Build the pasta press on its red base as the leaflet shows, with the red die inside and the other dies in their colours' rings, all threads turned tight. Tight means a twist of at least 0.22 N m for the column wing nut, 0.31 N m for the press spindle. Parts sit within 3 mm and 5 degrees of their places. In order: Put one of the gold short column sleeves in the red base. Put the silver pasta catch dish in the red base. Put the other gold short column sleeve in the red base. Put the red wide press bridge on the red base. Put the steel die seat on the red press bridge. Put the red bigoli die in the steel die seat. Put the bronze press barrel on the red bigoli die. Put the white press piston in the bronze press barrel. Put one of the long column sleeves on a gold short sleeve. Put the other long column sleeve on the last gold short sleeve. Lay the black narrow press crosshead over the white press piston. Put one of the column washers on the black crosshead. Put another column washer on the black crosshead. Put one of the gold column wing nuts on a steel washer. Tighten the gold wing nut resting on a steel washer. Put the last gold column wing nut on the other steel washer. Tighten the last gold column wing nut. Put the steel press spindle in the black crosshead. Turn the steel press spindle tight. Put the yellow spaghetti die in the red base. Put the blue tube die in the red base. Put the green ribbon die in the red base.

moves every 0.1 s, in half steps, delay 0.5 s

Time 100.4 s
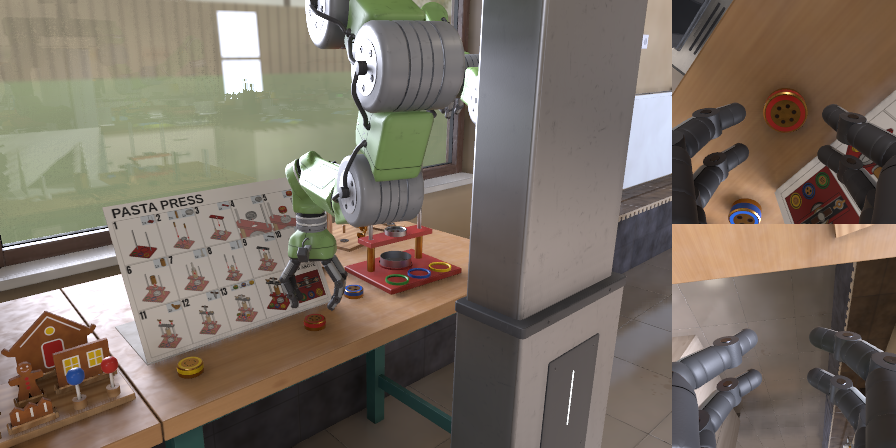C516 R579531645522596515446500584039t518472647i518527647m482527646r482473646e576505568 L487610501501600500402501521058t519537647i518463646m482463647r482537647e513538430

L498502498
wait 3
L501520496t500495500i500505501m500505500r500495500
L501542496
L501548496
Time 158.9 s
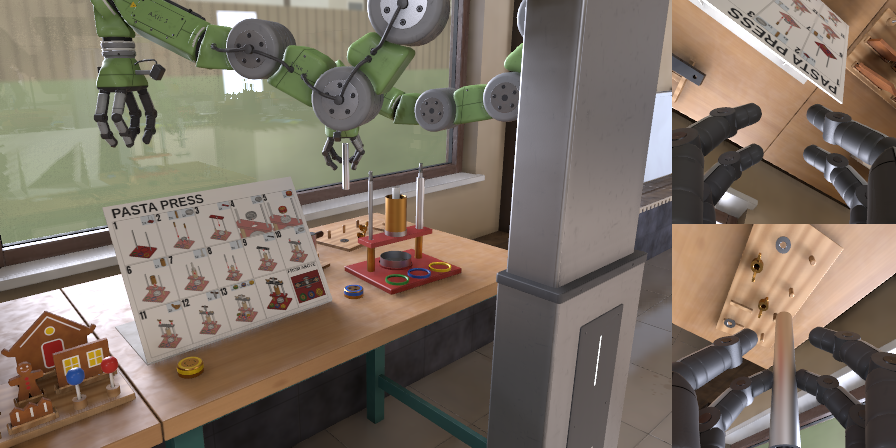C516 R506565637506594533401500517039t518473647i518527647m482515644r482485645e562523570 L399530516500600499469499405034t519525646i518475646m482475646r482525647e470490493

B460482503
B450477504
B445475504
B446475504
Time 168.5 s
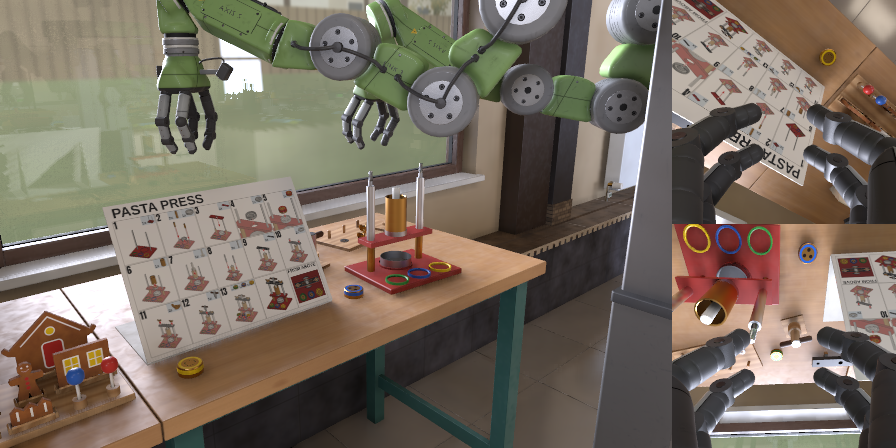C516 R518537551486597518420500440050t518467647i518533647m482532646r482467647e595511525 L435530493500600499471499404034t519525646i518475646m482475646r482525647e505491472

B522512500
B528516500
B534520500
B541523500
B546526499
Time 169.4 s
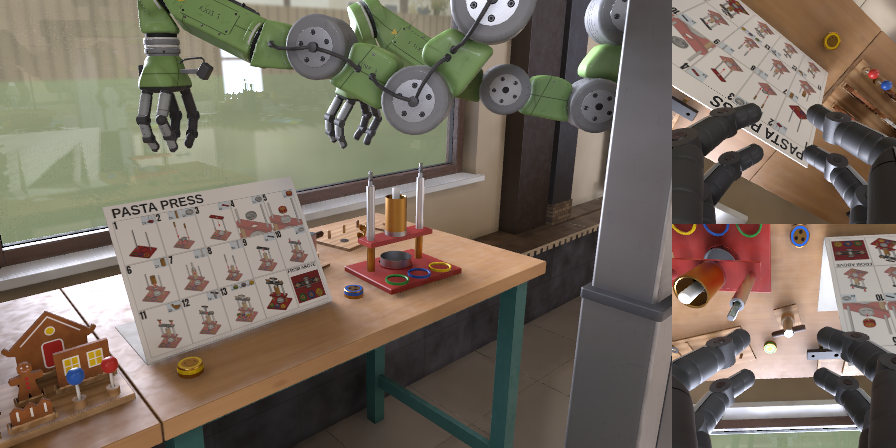C516 R503537557486597518420500440050t518467647i518533647m482532646r482467647e577511532 L420530499500600499471499404034t519525646i518475646m482475646r482525647e488491479

B555531499
B554530499
B551529500
B548527500
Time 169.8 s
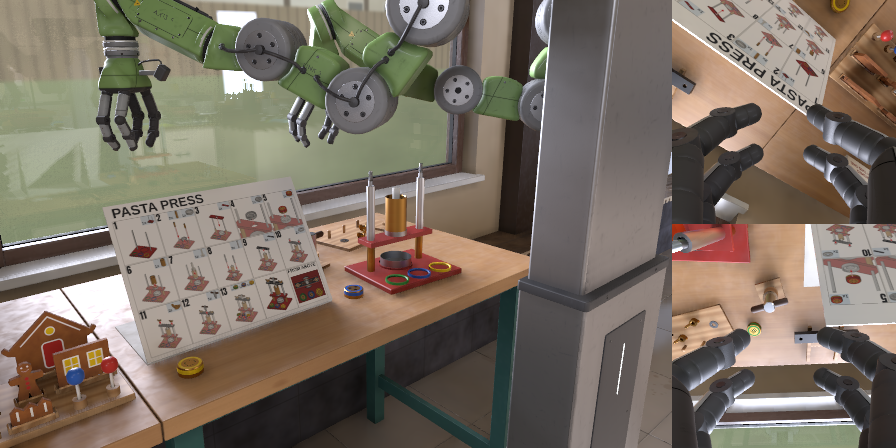C516 R482537566486597518420500440050t518467647i518533647m482532646r482467647e555511541 L399530508500600499471499404034t519525646i518475646m482475646r482525647e466491488

B544525500
B539522499
B534519500
B527515500
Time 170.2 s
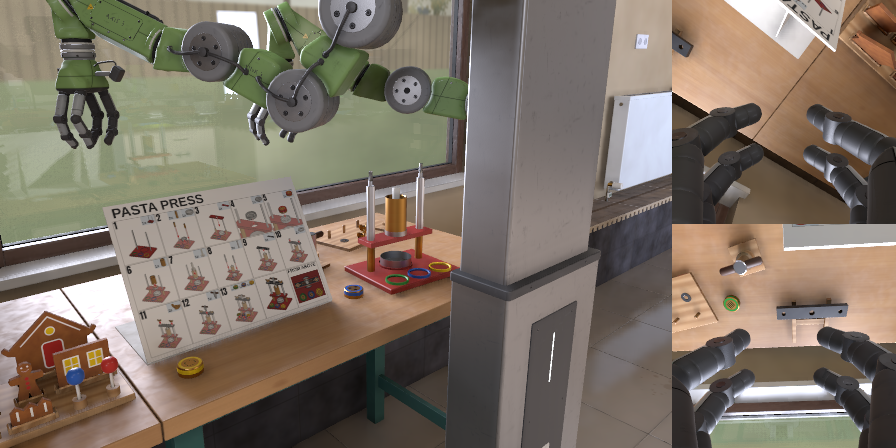C516 R458537577486597518420500440050t518467647i518533647m482532646r482467647e532511551 L374530519500600499471499404034t519525646i518475646m482475646r482525647e443491498

B520511500
B513507500
hold
hold
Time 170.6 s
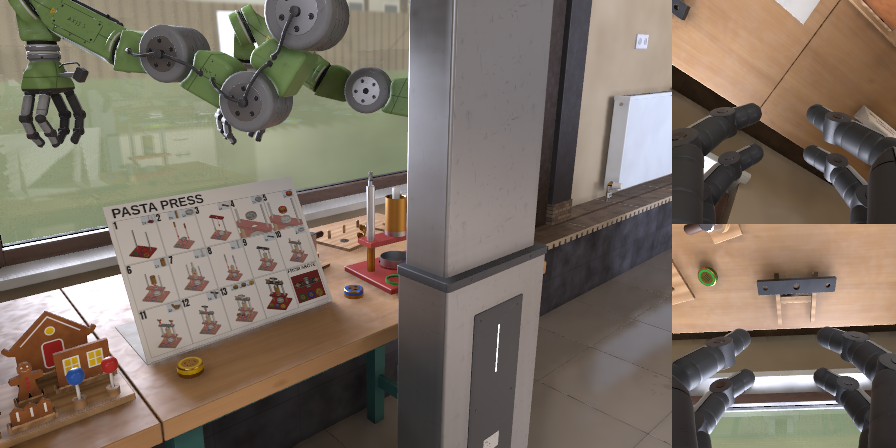C516 R439537584486597518420500440050t518467647i518533647m482532646r482467647e515511558 L356530527500600499471499404034t519525646i518475646m482475646r482525647e426491505

hold
R504522499498484500500 B501500500
R498552502496466497500
R495586505495446493500
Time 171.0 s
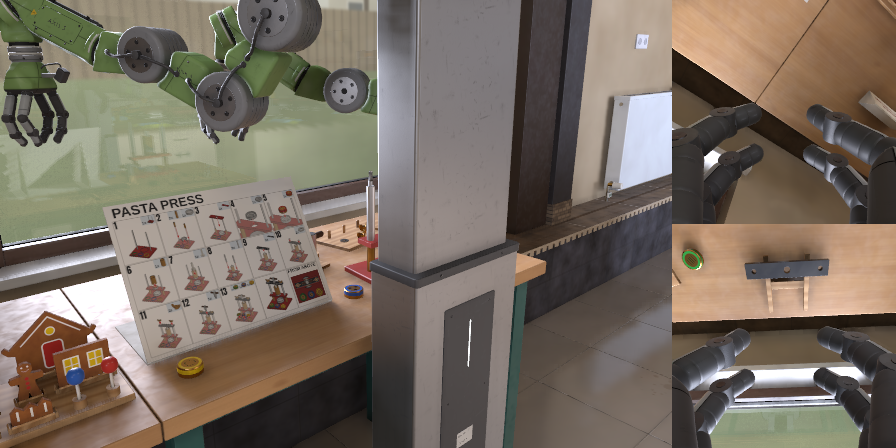C516 R431537588486597518420500440050t518467647i518533647m482532646r482467647e508511561 L348530530500600499471499404034t519525646i518475646m482475646r482525647e419491508

R495604505493434493500
R500614502493426491500
R502612500495424491500
R502614500497422491500
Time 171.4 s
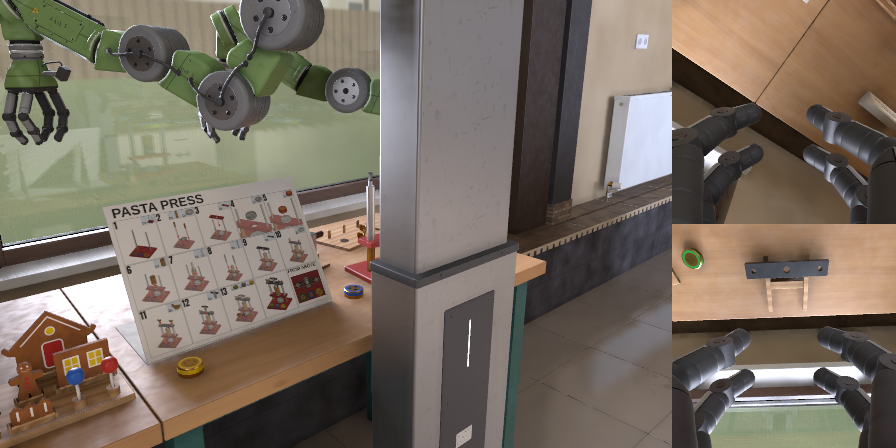C516 R432540587485597517424499435050t518467647i518533647m482532646r482467647e509514562 L349529529500600500471500404034t519525646i518475646m482475646r482525647e419491508

R500614500497424491500
R498616500499424492500
R496616501501424492500
R498614502504426490500e472506507
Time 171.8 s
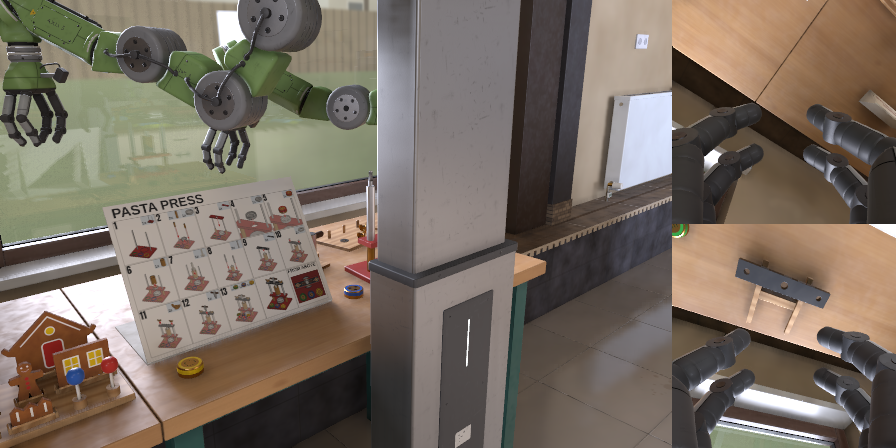C516 R430561588487599505463500407050t518467647i518533647m482532646r482467647e510523564 L348530530500600499471499404034t519525646i518475646m482475646r482525647e419491508

R498602500503430492500
R500580498503444494500
R502554498502462498500
R502526498504480501500
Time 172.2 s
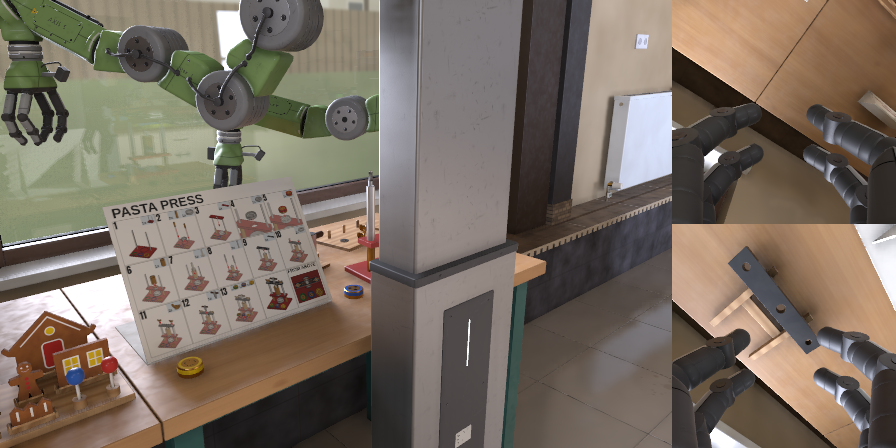C516 R430585588493600498516499401050t518467647i518533647m482532646r482467647e507528566 L348530530500600499471499404034t519525646i518475646m482475646r482525647e419491508

hold
R504498501
hold
hold
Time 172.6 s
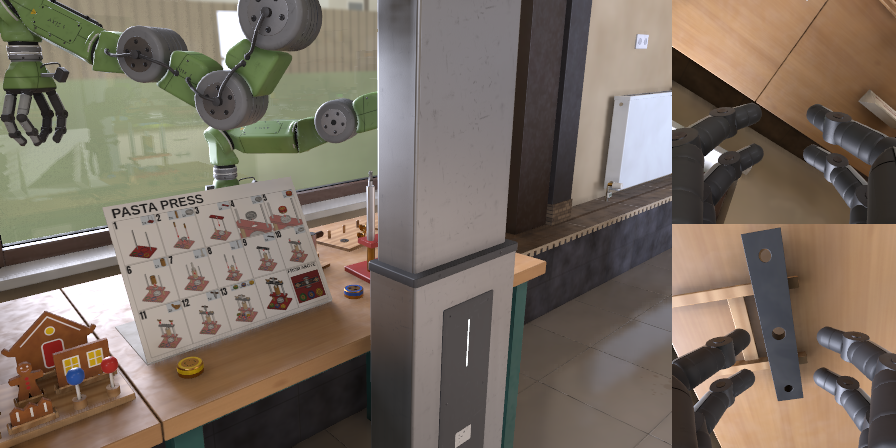C516 R429605588500600497557498418050t518467647i518533647m482532646r482467647e502528567 L348530530500600499471499404034t519525646i518475646m482475646r482525647e419491508

hold
R500524500
R498548502502502500500
R498554502
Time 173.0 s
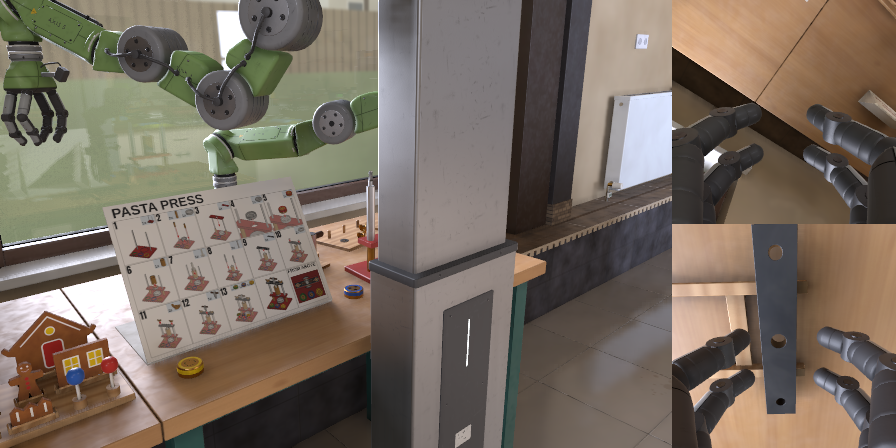C516 R429607588500600499562499421050t518467647i518533647m482532646r482467647e502529567 L348530530500600499471499404034t519525646i518475646m482475646r482525647e419491508

R500542502
R502526500
hold
hold
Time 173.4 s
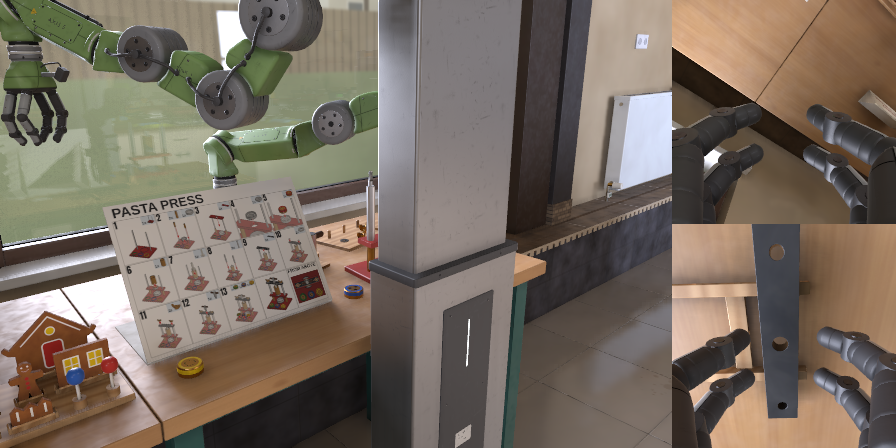C516 R429612588500600499561499421050t518467647i518533647m482532646r482467647e500529567 L348530530500600499471499404034t519525646i518475646m482475646r482525647e419491508

hold
hold
Rt500503500i500497500m500498500r500503500
Rt500509500i500491500m500492500r500509500
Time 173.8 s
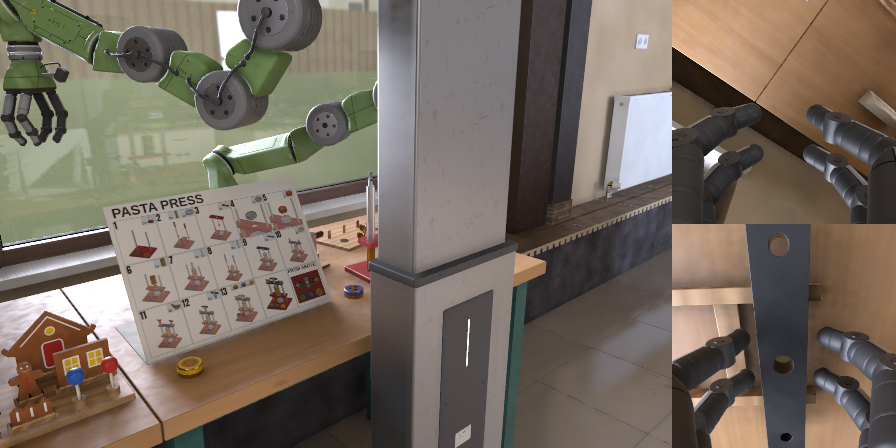C516 R428619589500600500561500421050t518467647i518533647m482532646r482467647e498530568 L348530530500600499471499404034t519525646i518475646m482475646r482525647e419491508

Rt500512500i500488500m500488500r500512500
Rt500512500i500488500m500488500r500512500
Rt500504499i500495499m500496499r500505499
Rt500515494i500479492m500479492r500521492
Rt500527487i500463481m500463481r500537481
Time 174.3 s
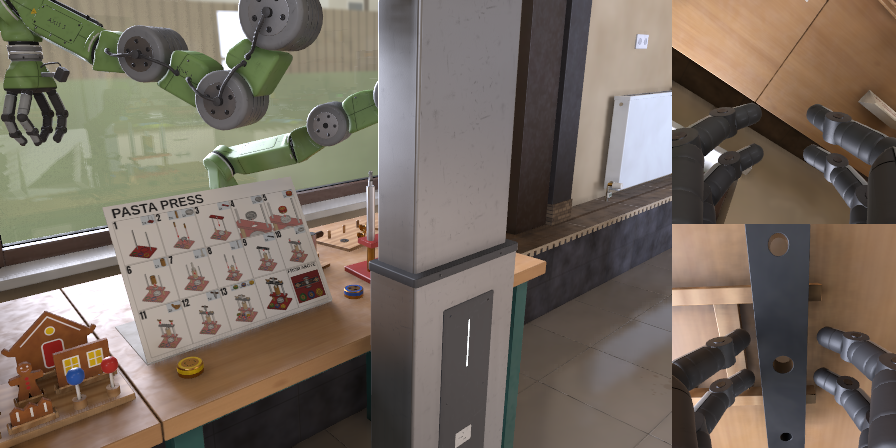C516 R428618589500600500561500421048t518468647i518532647m482532646r482468647e498530568 L348530530500600499471499404034t519525646i518475646m482475646r482525647e419491508

Rt500533483i500456474m500456475r500544474
hold
Rt500531484r500542475
hold
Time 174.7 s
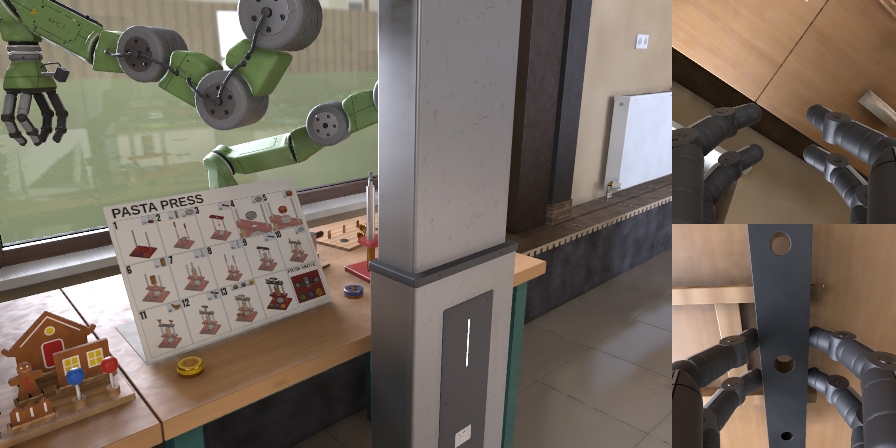C516 R428618589500600500561500421032t518476647i518525647m482525647r482476647e498530568 L348530530500600499471499404034t519525646i518475646m482475646r482525647e419491508

hold
hold
hold
R502494498
hold
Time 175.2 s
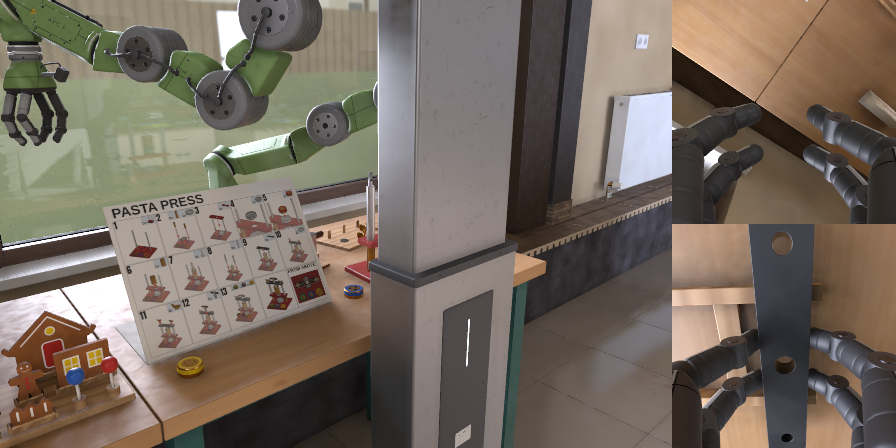C516 R428619589500600500561500421029t518478646i518523646m482523646r482478646e498530568 L348530530500600499471499404034t519525646i518475646m482475646r482525647e419491508

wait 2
R506472501
R509444506
R514410515500502500500
R519388521
R522370526500502500500
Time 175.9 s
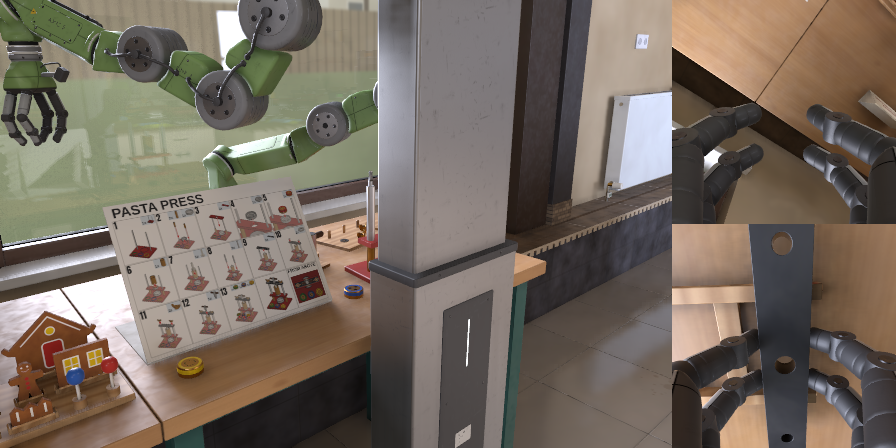C516 R428618588500600500561500421029t518478646i518523646m482523646r482478646e498530568 L348530530500600499471499404034t519525646i518475646m482475646r482525647e419491508

R526368529500502498500
R526366529
R523364530500504498500
R524364528
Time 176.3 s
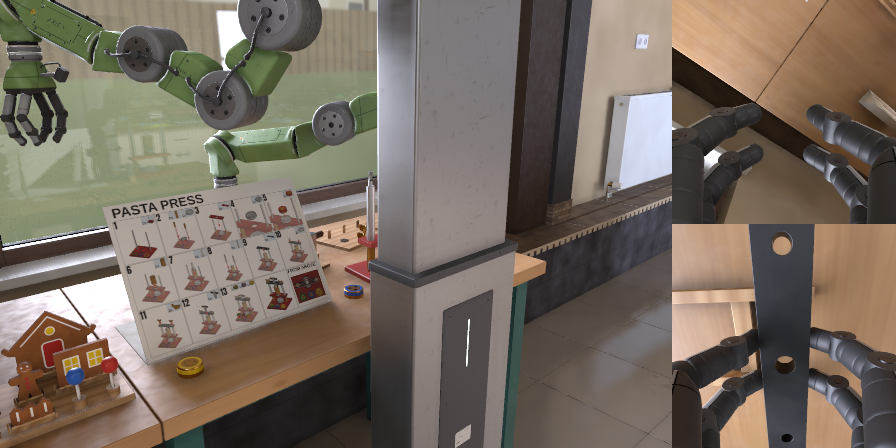C516 R430603591500600500560500420029t518478646i518523646m482523646r482478646e503528567 L348530530500600499471499404034t519525646i518475646m482475646r482525647e419491508

R526364529
R526368527498502498500
R522378524
R519402519
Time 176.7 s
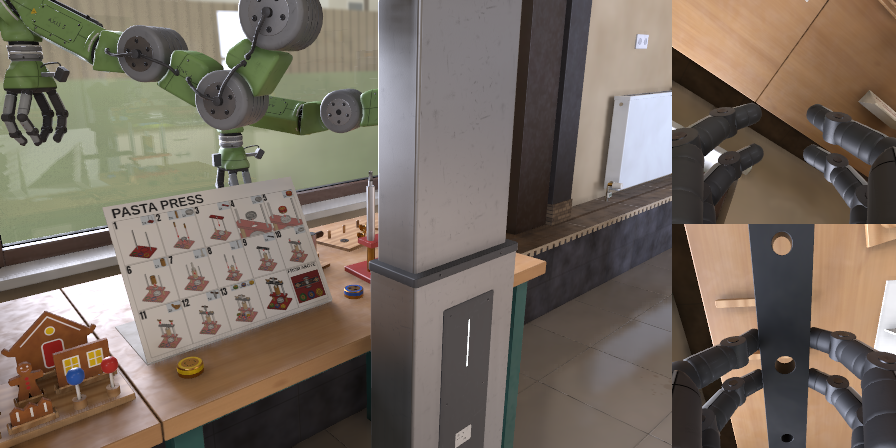C516 R434576597499600500559501419029t518478646i518523646m482523646r482478646e507520569 L348530530500600499471499404034t519525646i518475646m482475646r482525647e419491508

R514432513
R509464506
R506484501500502500500
hold
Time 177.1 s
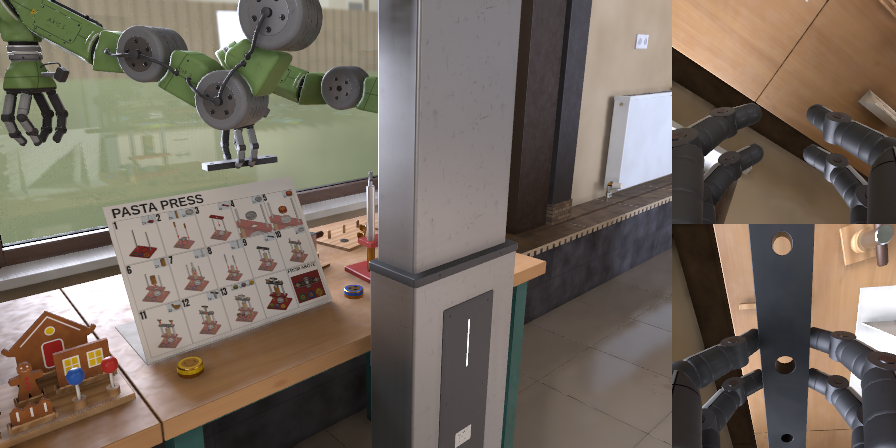C516 R438550602500600500557500418029t518478646i518523646m482523646r482478646e508506572 L348530530500600499471499404034t519525646i518475646m482475646r482525647e419491508

hold
hold
hold
R504498501
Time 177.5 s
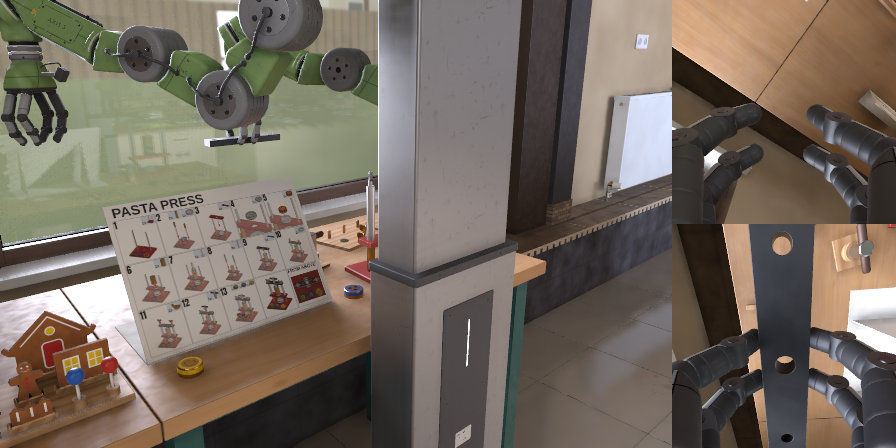C516 R440541604500600500557500418029t518478646i518523646m482523646r482478646e508500573 L348530530500600499471499404034t519525646i518475646m482475646r482525647e419491508

R504500501
hold
R506498499
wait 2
B497499500
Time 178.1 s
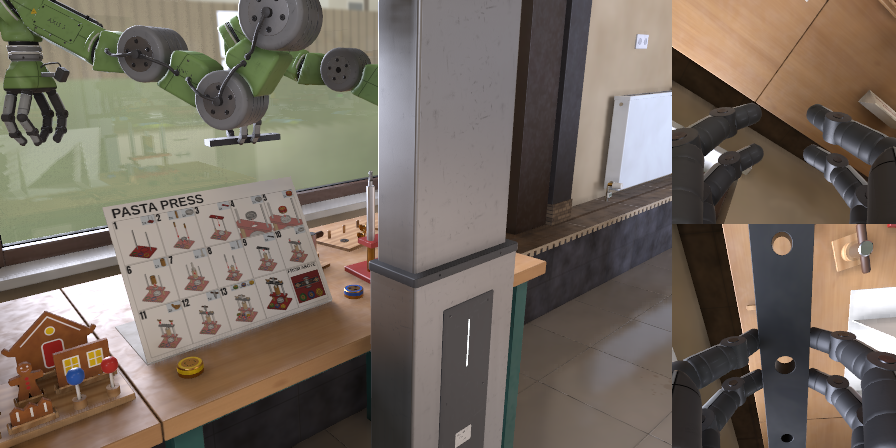C516 R440542604500600500557500418029t518478646i518523646m482523646r482478646e508500573 L348530530500600499471499404034t519525646i518475646m482475646r482525647e419491508

Rt500530485i500456474m500457475r500541477 B491496500
B483490500
R509494495 B473484500
B464479499
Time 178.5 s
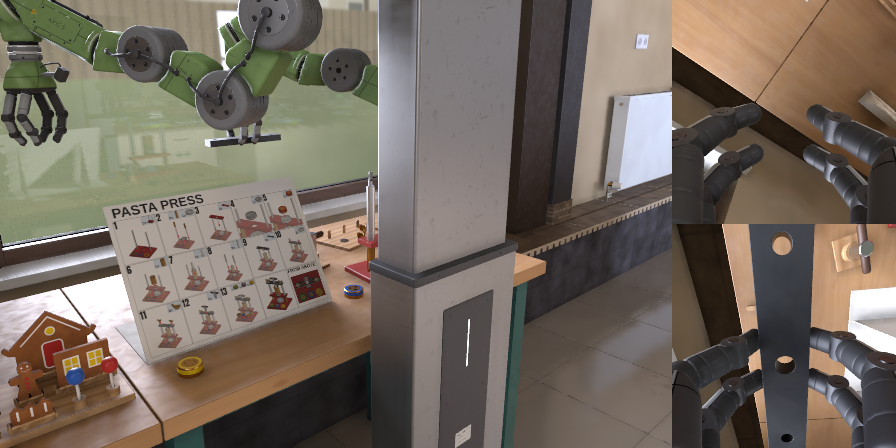C516 R440542604500600500557500418029t518478646i518523646m482523646r482478646e508500573 L348530530500600499471499404034t519525646i518475646m482475646r482525647e419491508

B456474499
B450470499
B444467500
B441466500
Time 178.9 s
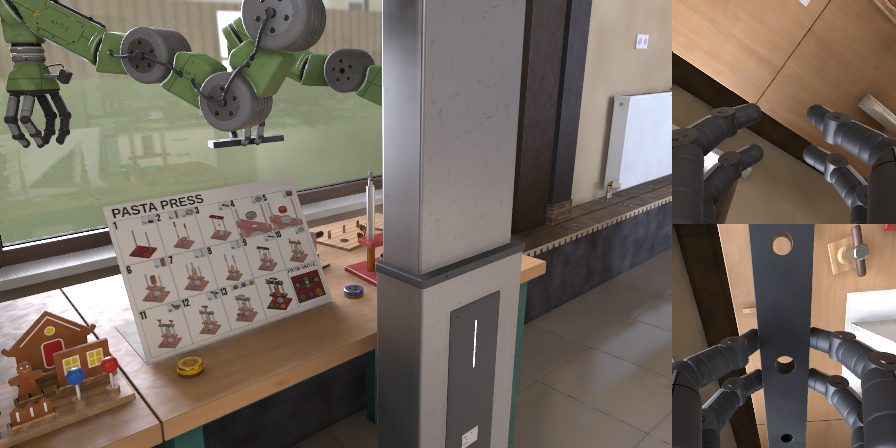C516 R445542602501600500557499418029t518478646i518523646m482523646r482478646e515500570 L353531528500600499471499404034t519525646i518475646m482475646r482525647e426491505

B439465499
B439464499
B439464499
B441465500
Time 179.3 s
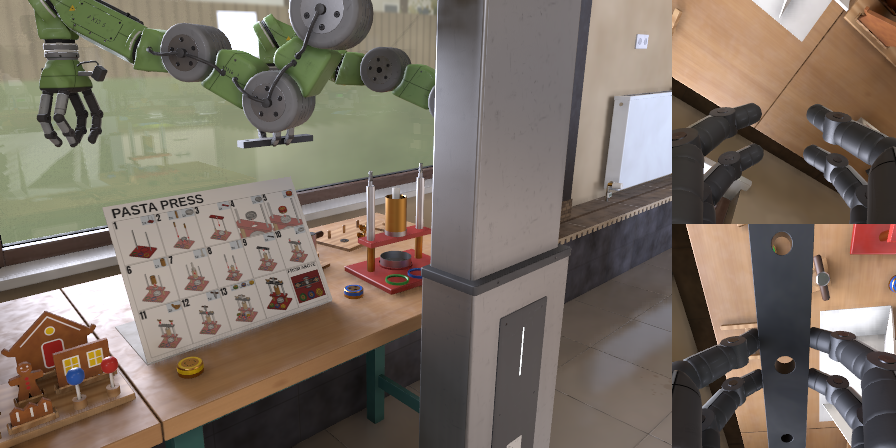C516 R469542593500600500557500418029t518478646i518523646m482523646r482478646e537500561 L377529519500600499470499404034t519525646i518475646m482475646r482525647e448491497

B445468499
B451471499
B458475499
B465480500
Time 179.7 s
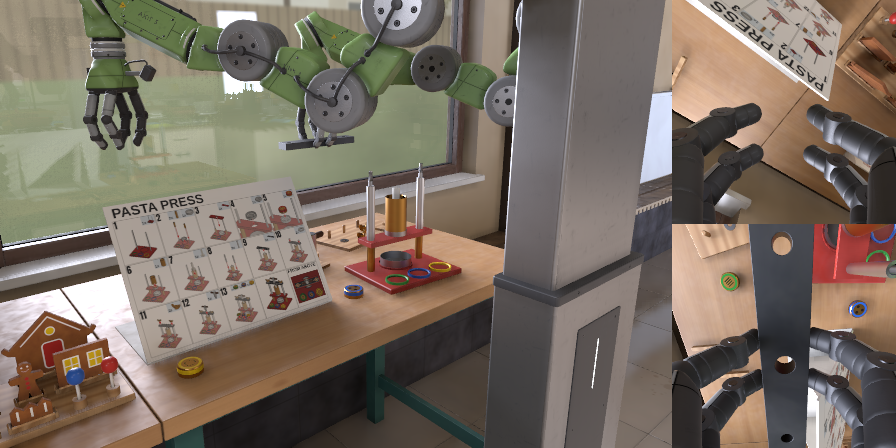C516 R495542582500600500557500418029t518478646i518523646m482523646r482478646e563500551 L403530508500600499470499405034t519525646i518475646m482475646r482525647e474491487

B473485500
B483490500
B492495500
hold
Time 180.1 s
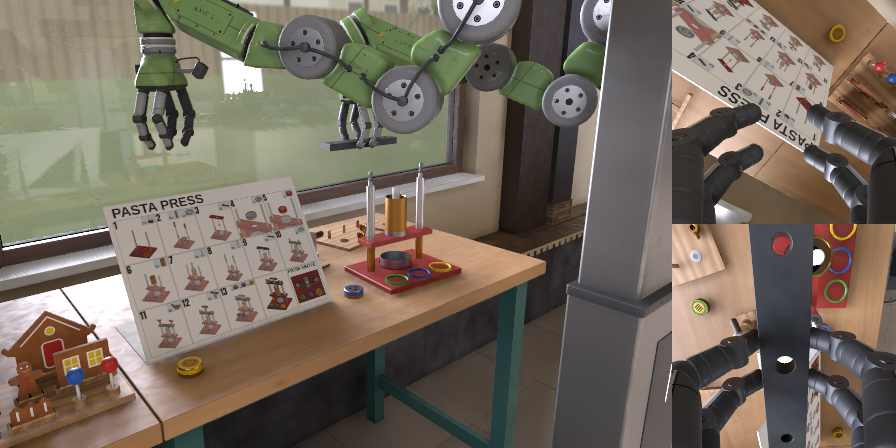C516 R519542573500600500556500417029t518478646i518523646m482523646r482478646e585500542 L427529500499600500470499405034t519525646i518475646m482475646r482525647e496491478

hold
hold
hold
hold
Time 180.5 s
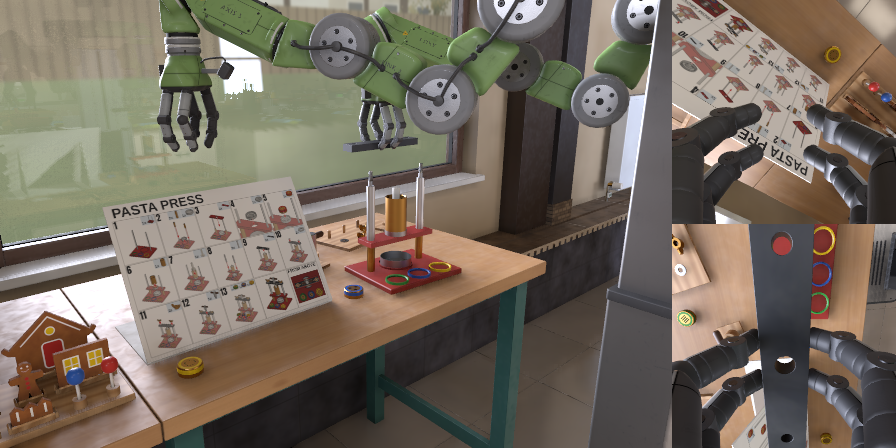C516 R527542570500600500556500417029t518478646i518523646m482523646r482478646e594500538 L435529496500600500470499405034t519525646i518475646m482475646r482525647e505491474

hold
hold
hold
hold
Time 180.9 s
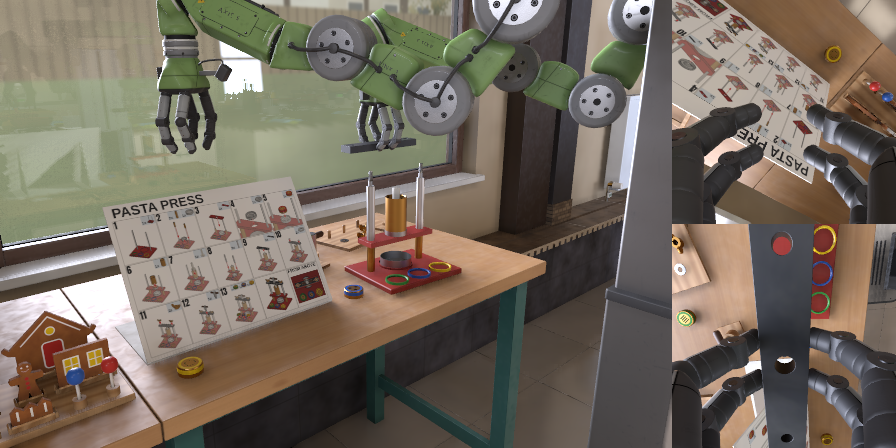C516 R525542570500600500556499417029t518478646i518523646m482523646r482478646e594500538 L433530497500600499470499405034t519525646i518475646m482475646r482525647e505491474

hold
R522508512
R542520526500502500500
R551528531
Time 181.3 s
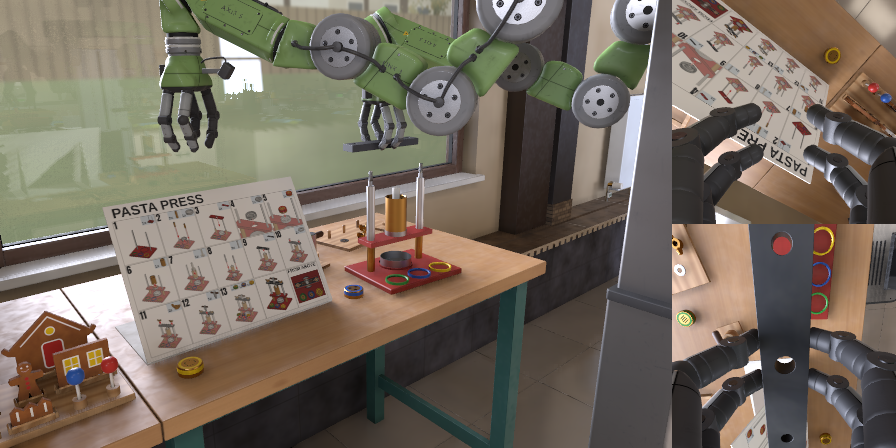C516 R527542570500600500556500417029t518478646i518523646m482523646r482478646e594500538 L435530496500600500470499405034t519525646i518475646m482475646r482525647e505491474

R548526530
R533530520500502500500
R516532511
R506522503
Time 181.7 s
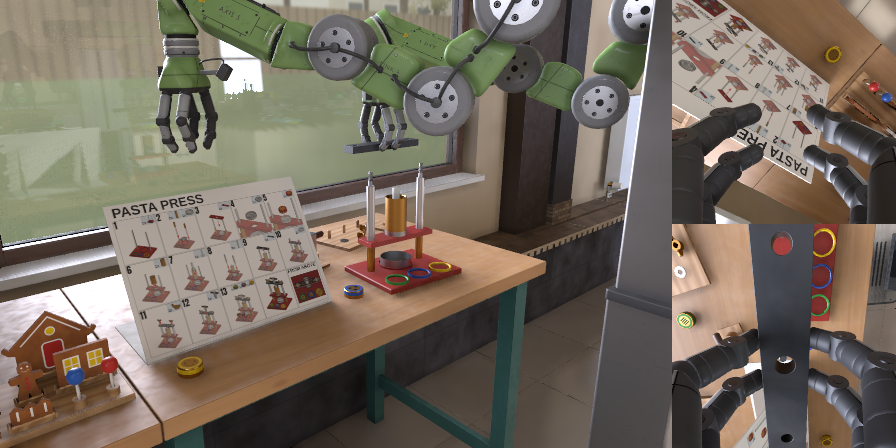C516 R530544572500600500556500417029t518478646i518523646m482523646r482478646e597502539 L434530496500600499470500405034t519525646i518475646m482475646r482525647e505491474

hold
hold
hold
hold
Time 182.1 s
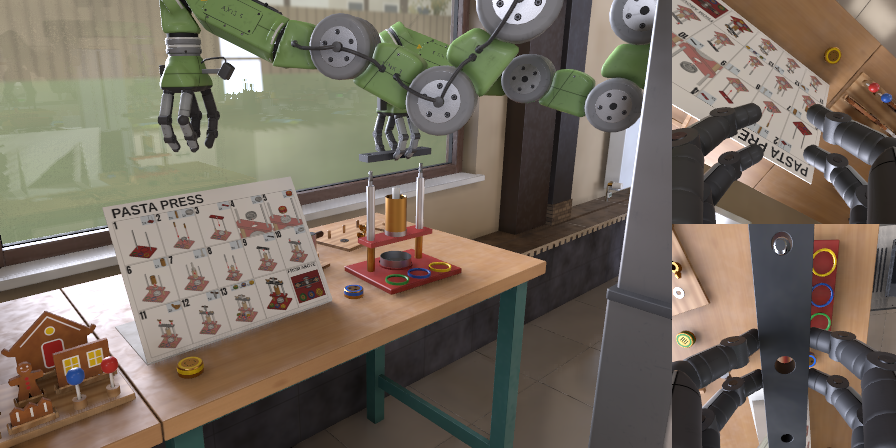C516 R536551577500600500555500416029t518478646i518523646m482523646r482478646e601507540 L435530497500600499470499405034t519525646i518475646m482475646r482525647e505491474

hold
R504496501
hold
hold
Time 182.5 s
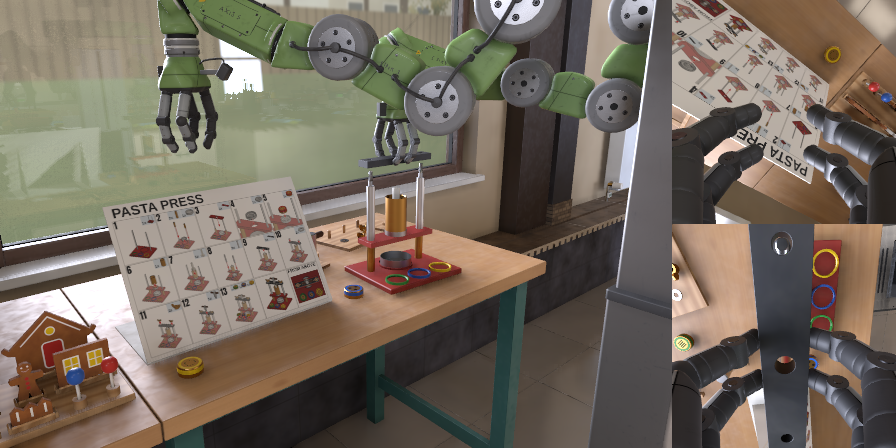C516 R536552577500600500555500416029t518478646i518523646m482523646r482478646e601508539 L434530496500600499470499405034t519525646i518475646m482475646r482525647e505491474

hold
hold
hold
R506502501
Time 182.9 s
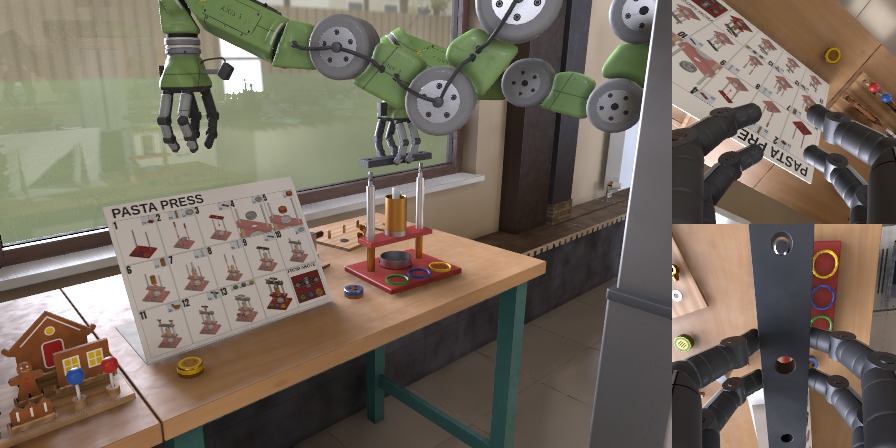C516 R536552577500600500555499416029t518478646i518523646m482523646r482478646e601508540 L434530496500600499470499405034t519525646i518475646m482475646r482525647e505491474

R508508501502500500500
R508512501
R506512499
R504512501
R502510500
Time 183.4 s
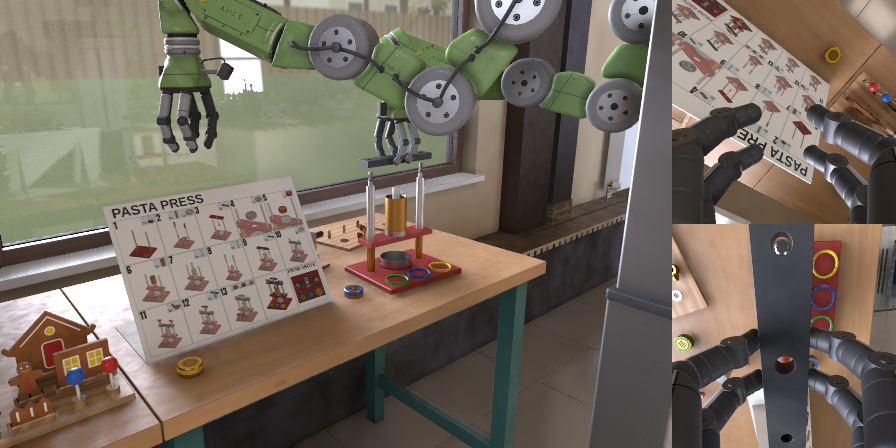C516 R536552577500600500555500416029t518478646i518523646m482523646r482478646e602508540 L434530496500600499470499405034t519525646i518475646m482475646r482525647e505491474

R504506501
hold
R504498499
hold
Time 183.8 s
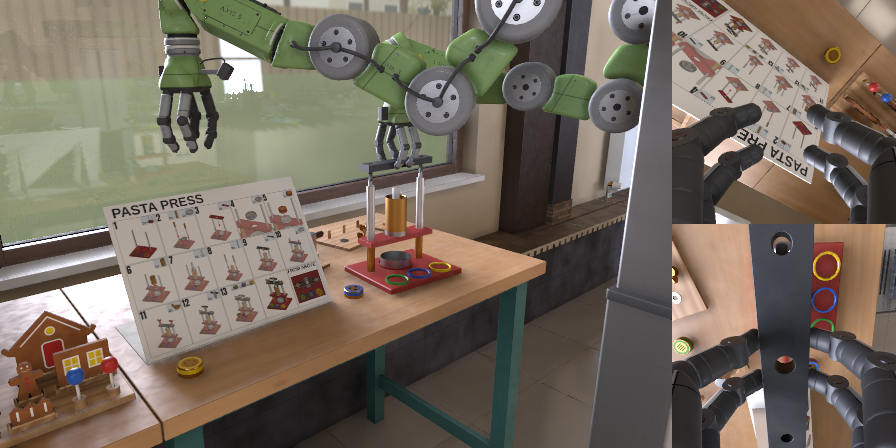C516 R537555578500600500555500416029t518478646i518523646m482523646r482478646e602510539 L434530496500600499470499405034t519525646i518475646m482475646r482525647e505491474

R504500499
R504516499
R504532499
R504534499
R504524499
R504512501
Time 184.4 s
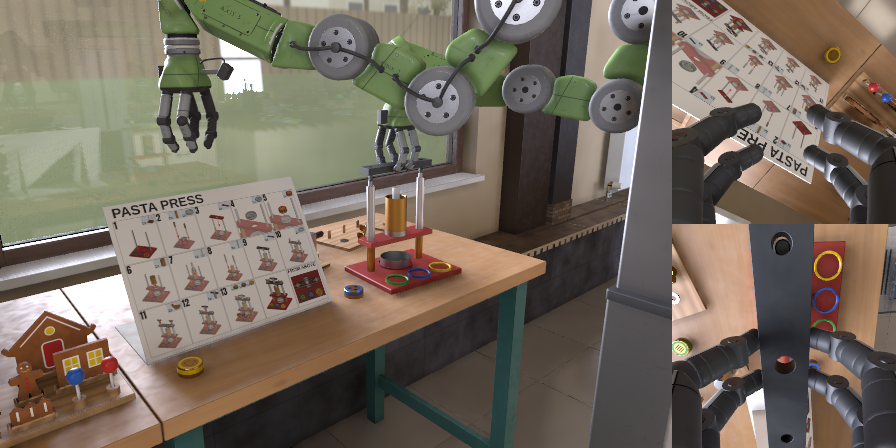C516 R537557578500600500555500416029t518478646i518523646m482523646r482478646e602511539 L434530496500600499470499405034t519525646i518475646m482475646r482525647e505491474

hold
hold
hold
Lt500503501i500498501m500497501r500503501
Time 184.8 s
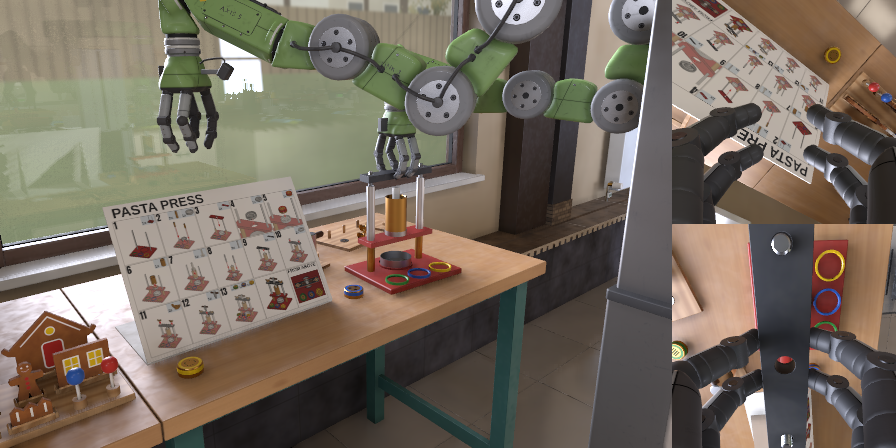C516 R537563578501600500555500416029t518478646i518523646m482523646r482478646e603515539 L434530496500600499470499405034t519525646i518475646m482475646r482525647e505491474

Lt500515504i500486504m500486504r500514504
Lt500531504i500469504m500468504r500532504
Lt500539501i500459500m500459500r500542500
Lt500533497i500464496m500463496r500536496
Lt500520496r500522495
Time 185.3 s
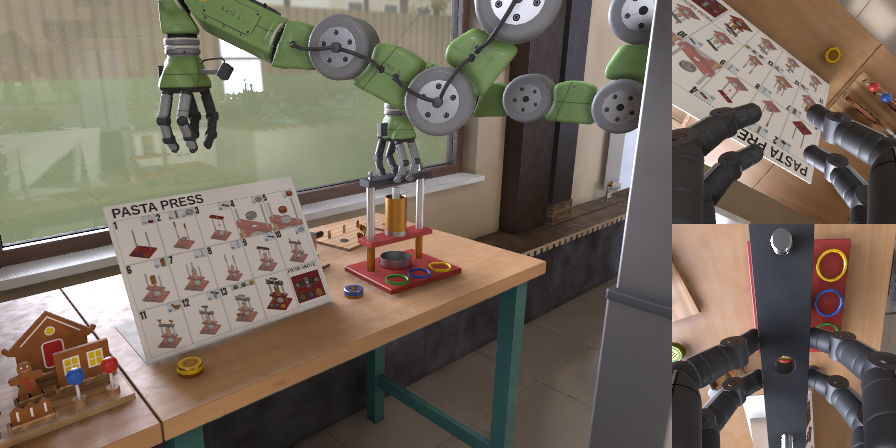C516 R537564578500600500555500416029t518478646i518523646m482523646r482478646e603516539 L434530496500600499470499405034t519525647i518475646m482475646r482525647e505491474

Lt500511497m500490497
Li500496499
hold
R506498499t500520492i500469486m500469486r500529488 Lt499491500i500505500m500504500r500496500
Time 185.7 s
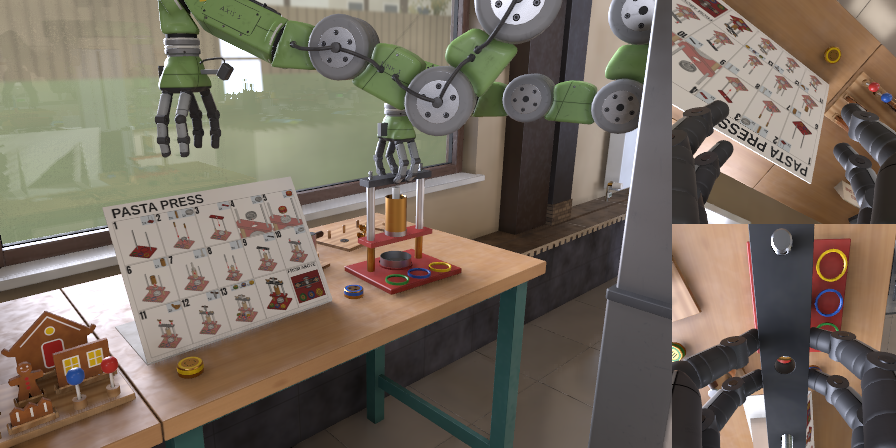C516 R537564578500600500555500416029t518478646i518523646m482523646r482478646e603516539 L434530496500600499470499405112t519564650i518436649m482436649r482564650e505491474

Rt500505498i500492498m500492498r500507498 Lt499486500i500511500m500510500r500490500
Rt500499500i500501500m500501500r500499500 Li500512500m500512500r500488500
Rt500499500m500501500r500499500 Lt500491500i500511500m500512500r500489500
Rt500499500i500502500m500502500r500499500 Lt500494500i500512500m500511500r500489500
